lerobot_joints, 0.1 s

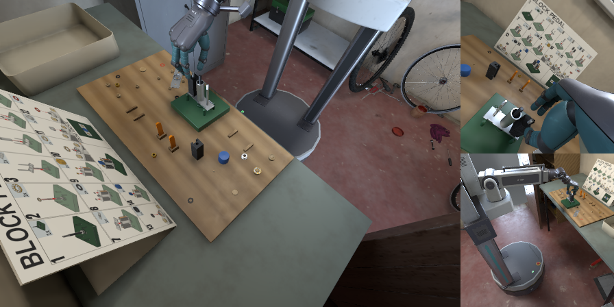R joints 19 83 22 7 -46 -10, 637 -163 948, 2 2 -100, 98 -21 1, 31, tips 15 25 122, 24 70 123, 6 70 123, -8 31 78, -18 32 69. Torso joints 705. Base. Camera 989 154 1325, -46 -21 -86, -57 82 11
{"j1.pos": 18.6, "j2.pos": 83.3, "j3.pos": 21.5, "j4.pos": 7.3, "j5.pos": -46.1, "j6.pos": -9.6, "grip.pos": 33, "thumb_x.pos": 15.2, "thumb_y.pos": 24.6, "thumb_z.pos": 121.9, "index_x.pos": 23.8, "index_y.pos": 70.4, "index_z.pos": 123.2, "middle_x.pos": 6.2, "middle_y.pos": 70.5, "middle_z.pos": 123.0, "ring_x.pos": -8.5, "ring_y.pos": 30.9, "ring_z.pos": 77.9, "little_x.pos": -17.7, "little_y.pos": 31.7, "little_z.pos": 68.8, "t1.pos": 704.6, "forward.pos": 0.0, "left.pos": 0.0, "turn_left.pos": 0.0}

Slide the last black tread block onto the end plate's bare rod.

{"j1.pos": 18.6, "j2.pos": 84.8, "j3.pos": 20.9, "j4.pos": 7.1, "j5.pos": -47.7, "j6.pos": -9.3, "grip.pos": 33, "thumb_x.pos": 15.5, "thumb_y.pos": 24.1, "thumb_z.pos": 122.0, "index_x.pos": 23.8, "index_y.pos": 70.4, "index_z.pos": 123.3, "middle_x.pos": 6.2, "middle_y.pos": 69.8, "middle_z.pos": 123.0, "ring_x.pos": -8.5, "ring_y.pos": 31.0, "ring_z.pos": 78.1, "little_x.pos": -17.6, "little_y.pos": 32.3, "little_z.pos": 70.2, "t1.pos": 704.6, "forward.pos": 0.0, "left.pos": 0.0, "turn_left.pos": 0.0}
